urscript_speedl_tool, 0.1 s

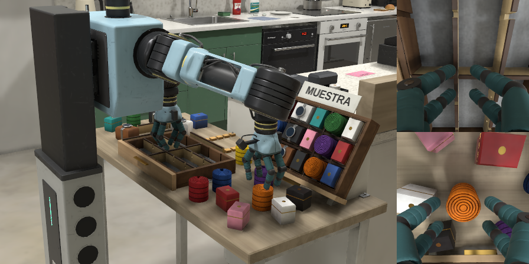R 178 575 1330, 0 100 0, -55 0 83, 55, tips 19 -36 131, 19 35 131, -19 35 131, -19 -35 131. L -92 591 1644, 1 100 0, 83 -1 56, 17, tips 19 17 131, 19 -17 131, -19 -17 131, -19 17 131. Base. Camera 662, 0 32 95, 100 -1 0

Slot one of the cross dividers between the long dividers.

speedl(in_tool([0.000, 0.000, 0.000, 0.00, 0.00, 0.00]), a=5) # right
rq_move(129) # right
set_thumb([0.000, 0.000, 0.000]) # right
set_index([0.000, 0.000, 0.000]) # right
set_middle([0.000, 0.000, 0.000]) # right
set_ring([0.000, 0.000, 0.000]) # right
speedl(in_tool([0.061, 0.216, -0.045, 0.00, 0.00, 0.00]), a=5) # left
rq_move(216) # left
set_thumb([0.000, 0.000, 0.000]) # left
set_index([0.000, 0.000, 0.000]) # left
set_middle([0.000, 0.000, 0.000]) # left
set_ring([0.000, 0.000, 0.000]) # left
set_base([0.000, 0.000, 0.00])
